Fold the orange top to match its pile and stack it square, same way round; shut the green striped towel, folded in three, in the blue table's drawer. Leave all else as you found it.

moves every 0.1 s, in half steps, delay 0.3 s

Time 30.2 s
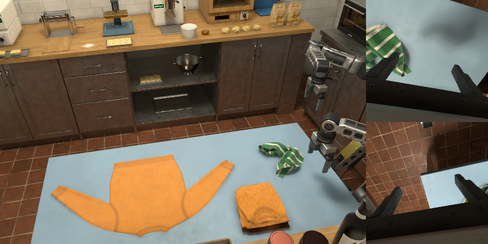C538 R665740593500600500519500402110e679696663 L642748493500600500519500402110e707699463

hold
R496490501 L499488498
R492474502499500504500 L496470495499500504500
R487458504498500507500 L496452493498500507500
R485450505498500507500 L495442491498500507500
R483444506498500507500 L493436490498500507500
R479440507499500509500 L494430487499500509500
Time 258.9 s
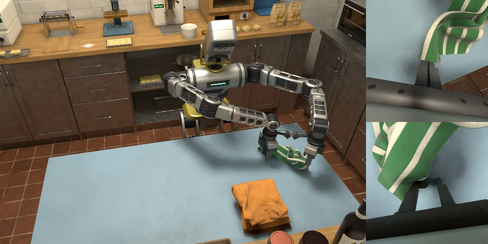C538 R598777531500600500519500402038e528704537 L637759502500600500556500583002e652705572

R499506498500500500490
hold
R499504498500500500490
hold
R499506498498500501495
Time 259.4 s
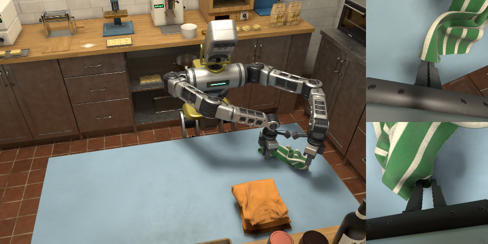C538 R598777531501600500519500402019e528704537 L637759502500600500556500583002e652705572

R499504498498500501495
hold
hold
hold
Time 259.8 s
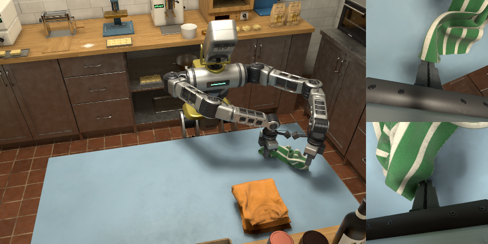C538 R598777531501600500519500402003e528704537 L637759502500600500556500583002e652705572

R499506498
hold
hold
hold
R499504498
hold
hold
hold
hold
hold
R498506501
hold
R499504498
hold
hold
R500506500
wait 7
R498504501
hold
R500506500
hold
R500504500
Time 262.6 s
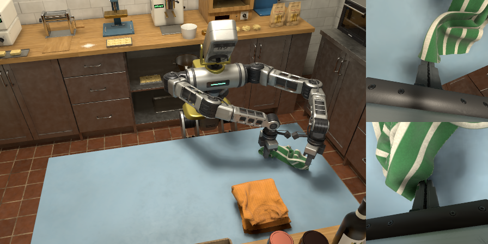C538 R598776531500600500519500402003e528704537 L637759502500600500556500583002e652705572

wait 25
R493496498500504500500 L499494503500494500500
R486488496500510500500 L497488505500490500500
R482480495500512500500 L496482506500488500500
R482474495500514500500 L496480506500486500500
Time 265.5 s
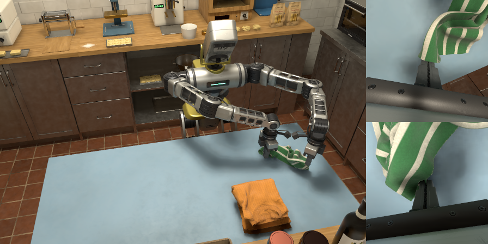C538 R597776531500600500519500402003e528704537 L637759502500600500556500583002e652705572

R480470496502516499500 L494478506500484500500
R475468495503516501500 L492476509500484500500
R473468494501516502500 L489474510502484499500
R470466493500518500500 L489472510502482499500
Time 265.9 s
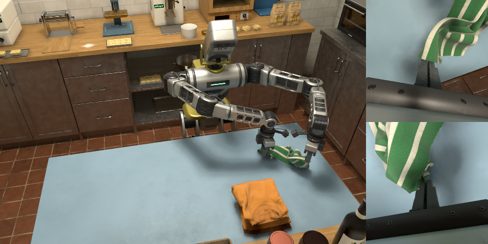C538 R594772530501600500509500400003e524701534 L636755503500600500547500588002e652704573

R468462493500520500500 L487470511500482500500
R467458494500520500500 L485468513500480500500
R464458493500520500500 L485466513500478500500
R461456489501522502500 L483464514500478500500
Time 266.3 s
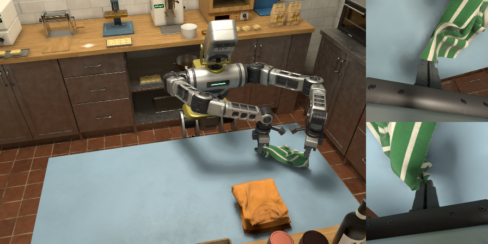C538 R587764529500600500495500400003e518695532 L634749505500600500535499594002e653702574

R459452490501526502500 L482462514500476500500
R457450491500528500500 L482460516500474500500
R451448491502530499500 L476456518500472500500
R448444487502534499500 L473452519500470500500e497470505
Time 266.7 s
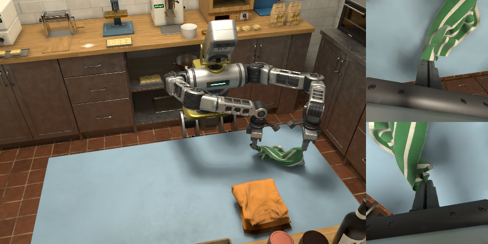C538 R579754527500600500479500402003e509688529 L630741508500600500519500598002e653699575

R445442486501536502500 L471450522500470500500e497472505
R441440487501536502500 L469446522500470500500e494472500
R441440487500536500500 L468448523503468501500e492466502
R441440485500536500500 L465448522500468500500e490452507
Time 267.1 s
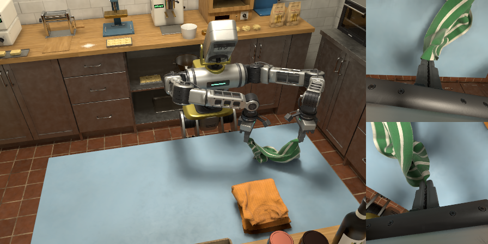C538 R568742524501600500456501410003e498680529 L625731512500600500497500600002e653694576

R441442487501534502500 L465450522500468500500e489450510
R443444487501534502500 L465452522500470500500e487460506
R446448488500534500500 L468458519500470500500e487464506
R448450487500534500500 L470462518500470500500e485460507
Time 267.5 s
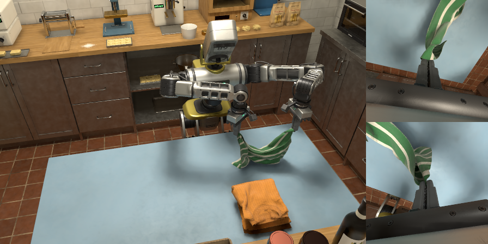C538 R555729521501600500433501426003e485673531 L617719517501600500474500596002e652686577

R452452488501532502500 L469464516500472500500
R455456489501532502500 L471468514501472502500
R456460489500530500500 L473472513501474502500e487472504
R458462488500530500500 L473472513500474500500e484464509
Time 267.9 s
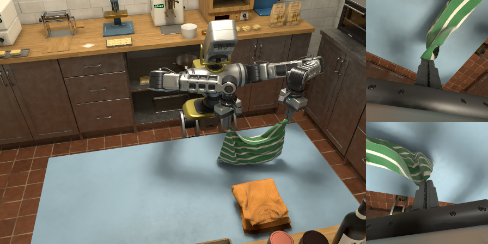C538 R543717519501600500416501446003e474667534 L610710521500600500452500588002e649677579

R461464489500528500500 L473474513500476500500e483470506
R463466491500526500500 L474478510500478500500
R466468492501524502500 L477480507500478500500
R468470493501524502500 L477482507500478500500
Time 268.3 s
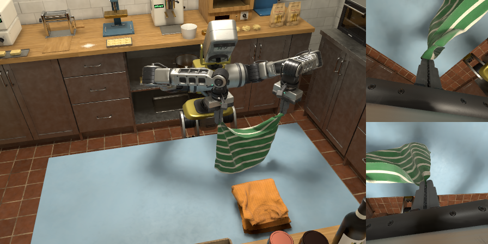C538 R534708516501600500406501467003e466664538 L604703524500600500436500577002e645670579

R470474493500522500500 L480484509500480500500
R473478494500520500500 L482486508500484500500
R477480495500518500500e488488514 L483488506500486500500
R482482495500516500500 L485490505500486500500
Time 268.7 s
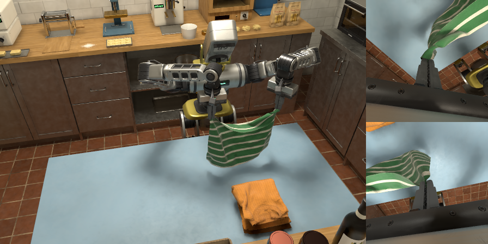C538 R526701514501600500401501485003e462662542 L599699526500600500424500565002e642666580

R489490497 L490494503
hold
hold
hold
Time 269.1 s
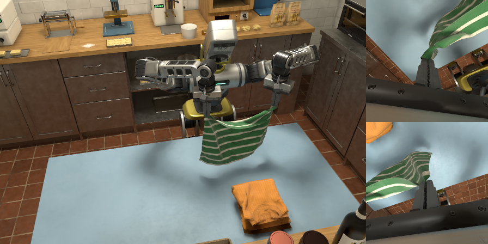C538 R522697513501600500400501497003e459660544 L595697527500600500418500557002e640664579

hold
hold
R500500500500502500500
hold
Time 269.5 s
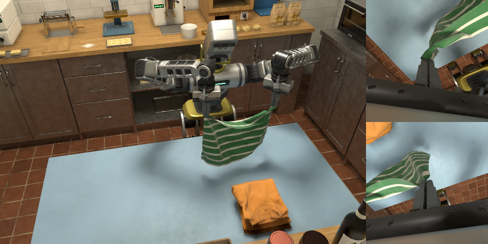C538 R521697513501600500400501498003e458660544 L595697528500600500417500556002e640664579

L500500500500498500500
hold
hold
hold
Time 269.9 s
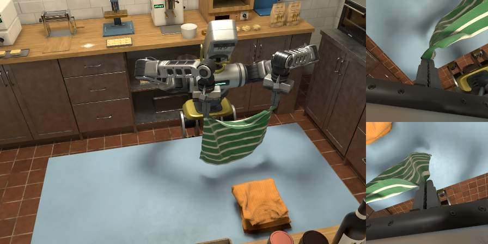C538 R521697513501600500400501499003e458660544 L595697528500600500417500556002e640664579

hold
hold
hold
hold
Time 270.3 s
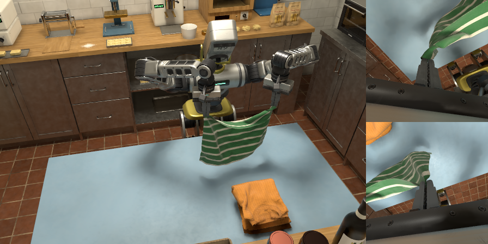C538 R521697513501600500400501499003e458660545 L595697527500600500417500556002e640664579

hold
hold
hold
hold
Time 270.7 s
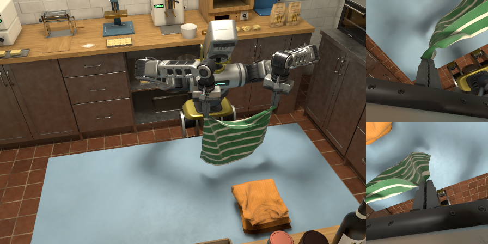C538 R521697513501600500400501499003e458660545 L595697527500600500417500556002e640664579

hold
hold
hold
hold
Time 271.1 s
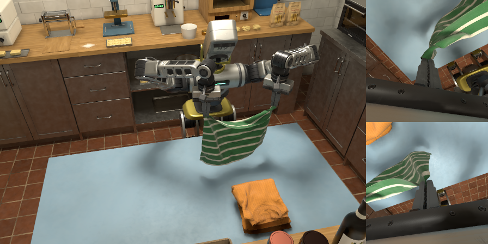C538 R521697513501600500400501499003e458660545 L595697527500600500417500556002e640664579

hold
hold
hold
hold
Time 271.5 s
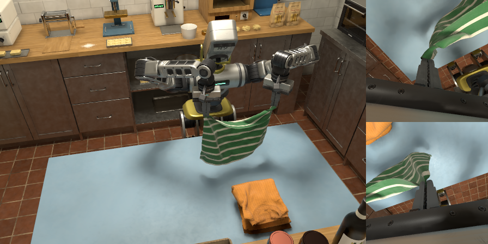C538 R521697513501600500400501499003e458660545 L595697527500600500417500556002e640664579

hold
hold
hold
hold
hold
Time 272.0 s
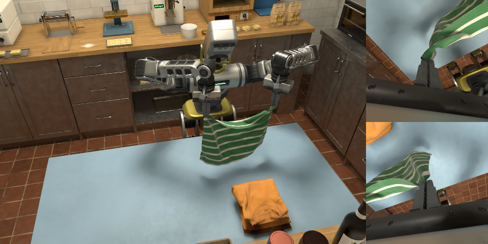C538 R521697513501600500400501499003e458660545 L595697527500600500417500556002e640664579

R499500490 L504502492
R496502480 L505504484
R494504475 L507504477
R493504471 L508504472
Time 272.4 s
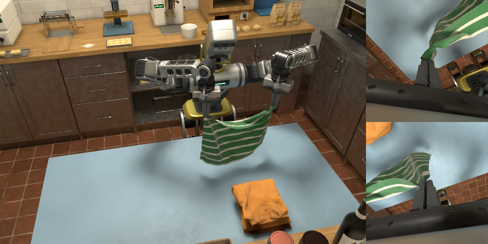C538 R521697513501600500400501499003e458660545 L595697527500600500417500556002e640664579

R493504466499500503500 L510504472
R493504465 L511504469
R492504463 L512506467
R490504463 L510506465
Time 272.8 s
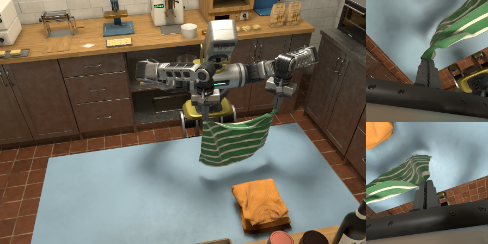C538 R520698507501600500400501499003e459661543 L597698522500600500417500556002e639664577

R492506461 L510506465
R492506461 L512504465
R492504463 L510504467
R493502465 L510506467
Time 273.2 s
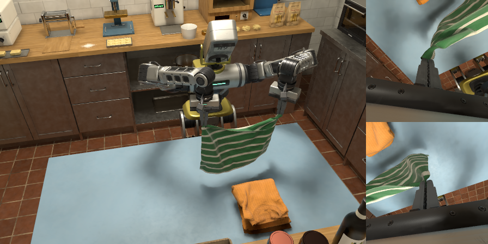C538 R518699499500600500400500499003e462663541 L599699515500600500417500556002e636666573

R494504468 L509506470
R493504471 L510504472
R493502473 L507504477
R495502478498502501500 L505502482
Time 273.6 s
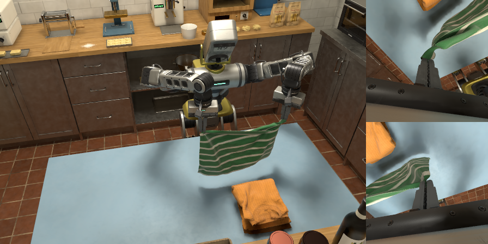C538 R517700491500600500400500498003e465665538 L602700507500600500417500556002e633667569

R496502489 L503502491
L501500497
R500500500500500500500
hold
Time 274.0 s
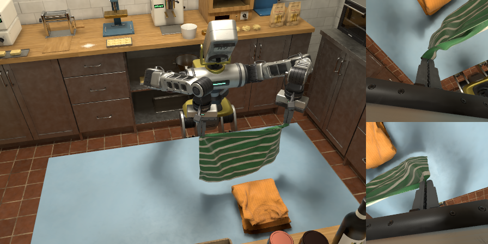C538 R515700485500600500400500499003e468666536 L603701502500600500417500556002e630668566

hold
hold
hold
hold
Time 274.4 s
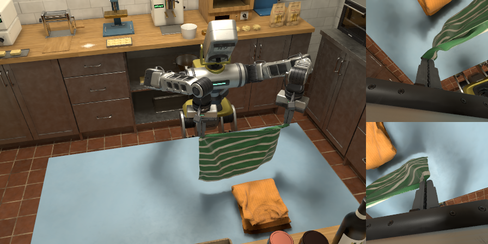C538 R515701485500600500400500499003e468666536 L603701502500600500417500556002e630668565

hold
hold
hold
hold
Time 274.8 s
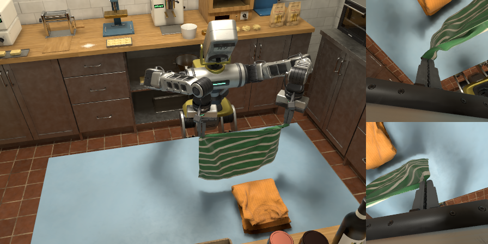C538 R515700485500600500400500499003e468666536 L603701502500600500417500556002e630668566

hold
hold
hold
hold
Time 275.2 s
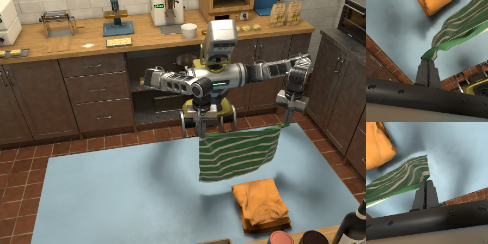C538 R515700485500600500400500499003e468666536 L603700502500600500417500556002e630668566

hold
hold
hold
hold
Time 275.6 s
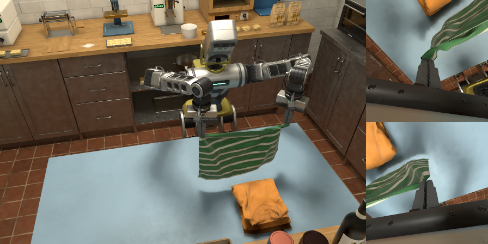C538 R515700485500600500400500499003e468666536 L603700502500600500417500556002e630668566

hold
hold
hold
hold
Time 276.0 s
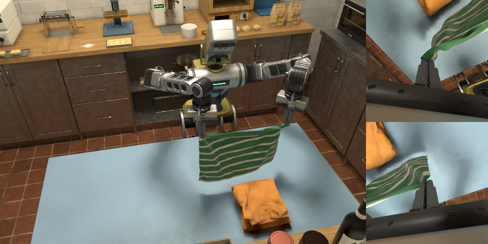C538 R515700485500600500400500499003e468666536 L603701502500600500417500556002e630668566

hold
hold
hold
hold
